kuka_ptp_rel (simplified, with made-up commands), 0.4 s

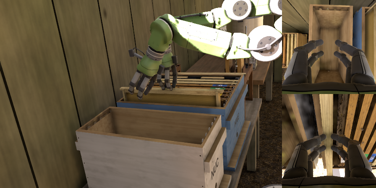R joints -29 25 54 11 35 -110 154, 562 64 875, -1 -1 -100, -1 -100 1, 11, tips 18 -14 144, 18 13 145, -18 13 145, -18 -17 145. L joints 14 -25 74 61 37 -98 106, 576 292 936, 50 0 -87, 0 -100 0, 30, tips 18 23 147, 18 -23 146, -18 -23 147, -18 23 146. Torso joints 729. Base. Camera 72 1151 1276, 47 -82 -33, -88 -46 -13

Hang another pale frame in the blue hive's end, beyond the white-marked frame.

R: PTP_REL {A1 -0.16, A2 2.69, A3 -8.86, A4 0.42, A5 -3.74, A6 7.94, A7 -3.58}
R: GRIP(0.0)
L: PTP_REL {A1 -0.01, A2 -0.07, A3 0.04, A4 0.06, A5 0.00, A6 -0.02, A7 0.02}
L: GRIP(29.9)
